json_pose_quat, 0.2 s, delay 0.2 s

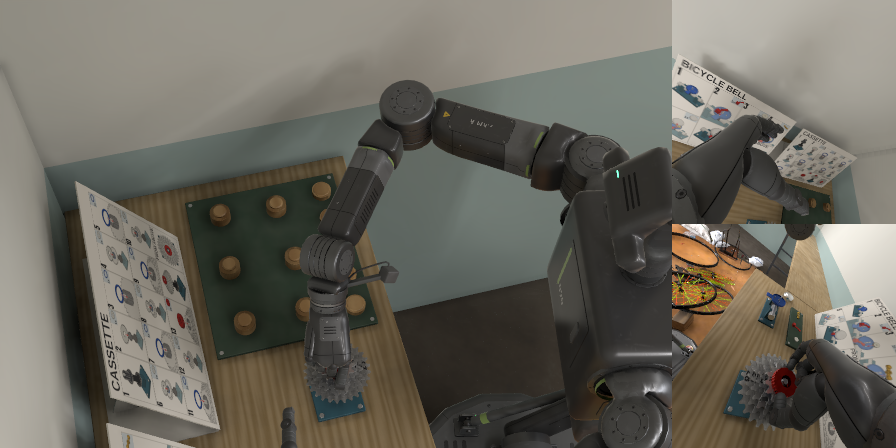R 432 -18 126, 0 0 -100, -2 100 0, 22, tips 16 22 107, 17 73 107, 6 44 65, -10 41 57, -22 41 52. L 553 217 416, 34 -88 -34, -80 -46 39, 96, tips 15 12 123, 21 -106 124, 4 -106 125, -13 -107 122, -28 -104 102. Base. Camera 468 662 1703, -2 -52 -85, -100 2 1
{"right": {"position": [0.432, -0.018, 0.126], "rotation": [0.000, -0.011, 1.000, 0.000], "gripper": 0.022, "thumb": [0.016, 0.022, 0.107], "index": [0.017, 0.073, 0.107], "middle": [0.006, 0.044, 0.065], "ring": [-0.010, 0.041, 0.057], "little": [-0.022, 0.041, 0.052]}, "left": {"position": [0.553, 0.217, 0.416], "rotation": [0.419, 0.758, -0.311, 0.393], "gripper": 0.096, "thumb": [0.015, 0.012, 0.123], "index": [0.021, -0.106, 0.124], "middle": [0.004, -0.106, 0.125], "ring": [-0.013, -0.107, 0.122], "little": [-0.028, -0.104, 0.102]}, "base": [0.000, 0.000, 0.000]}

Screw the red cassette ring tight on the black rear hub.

{"right": {"position": [0.432, -0.018, 0.125], "rotation": [0.001, 0.230, 0.973, 0.000], "gripper": 0.007, "thumb": [0.018, 0.043, 0.099], "index": [0.020, 0.054, 0.099], "middle": [0.006, 0.045, 0.064], "ring": [-0.010, 0.043, 0.056], "little": [-0.021, 0.041, 0.051]}, "left": {"position": [0.553, 0.217, 0.415], "rotation": [0.419, 0.757, -0.310, 0.393]}}
